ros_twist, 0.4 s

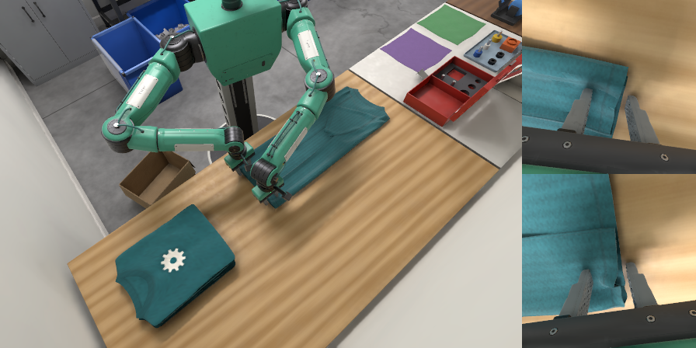R 480 -184 834, -2 7 -100, 26 -96 -7, 42. L 649 -144 834, -2 7 -100, 24 -97 -7, 42. Base. Camera 1143 -332 1900, -49 16 -86, 41 91 -7

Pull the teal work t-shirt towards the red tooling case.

right_twist: {linear: {x: -0.002, y: 0.009, z: 0.001}, angular: {x: 0.05, y: 0.02, z: 0.00}}
right_gripper: {position: 0.031}
left_twist: {linear: {x: -0.002, y: 0.006, z: -0.001}, angular: {x: 0.04, y: 0.01, z: 0.00}}
left_gripper: {position: 0.030}
cmd_vel: {linear: {x: 0.000, y: 0.000}, angular: {z: 0.000}}
